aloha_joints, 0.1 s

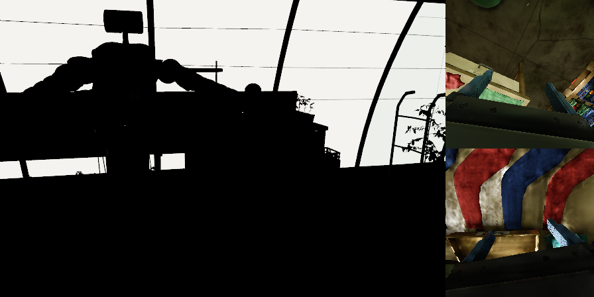R joints 72 29 -71 85 73 -98 52, 882 -101 1008, 0 0 -100, 0 100 0, 110. L joints 10 68 -8 119 72 -103 31, 589 525 993, 0 0 -100, 0 100 0, 110. Torso joints 754. Base. Camera 1964 -323 1282, -87 43 -23, 44 90 1
[0.175, 1.183, -0.132, 2.082, 1.256, -1.797, 0.534, 1.00, 1.250, 0.501, -1.233, 1.478, 1.267, -1.714, 0.907, 1.00, 0.754, 0.000, 0.000, 0.000]

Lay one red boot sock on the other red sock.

[0.176, 1.183, -0.132, 2.085, 1.257, -1.799, 0.536, 1.00, 1.250, 0.503, -1.232, 1.481, 1.268, -1.714, 0.907, 1.00, 0.755, 0.027, 0.025, -0.044]
